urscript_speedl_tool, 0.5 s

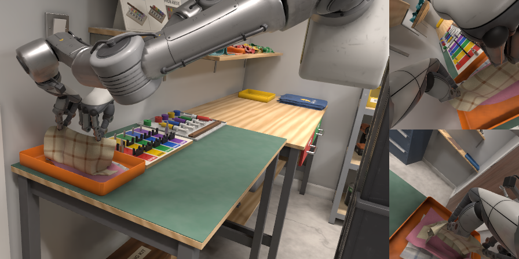R -238 313 845, -9 99 5, -45 0 -89, 0, tips 15 31 134, 20 42 131, 7 49 68, -11 47 60. L -356 313 925, -20 97 10, -45 0 -89, 0, tips 17 -40 135, 18 -54 135, 7 -48 68, -11 -46 60. Base. Camera 434, 3 29 96, 99 -11 0

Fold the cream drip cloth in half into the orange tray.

speedl(in_tool([0.000, -0.045, -0.002, 0.00, 0.00, 0.00]), a=5) # right
rq_move(255) # right
set_thumb([0.000, 0.000, 0.000]) # right
set_index([0.000, 0.000, 0.000]) # right
set_middle([0.000, 0.000, 0.000]) # right
set_ring([0.000, 0.000, 0.000]) # right
speedl(in_tool([0.001, -0.046, -0.001, 0.00, 0.00, 0.00]), a=5) # left
rq_move(254) # left
set_thumb([0.000, 0.000, 0.000]) # left
set_index([0.000, 0.000, 0.000]) # left
set_middle([0.000, 0.000, 0.000]) # left
set_ring([0.000, 0.000, 0.000]) # left
set_base([0.000, 0.000, 0.000])
